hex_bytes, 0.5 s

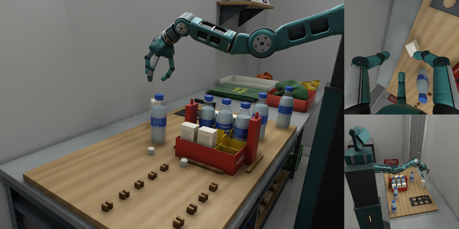R -65 199 1054, -28 95 16, 66 31 -68, 63, tips 0 -40 153, 34 20 152, -34 20 153. Base. Camera 434, 1 32 95, 100 -3 0

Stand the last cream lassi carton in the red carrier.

82C8BCA3D80080080093E800800800800800800800800800800800800
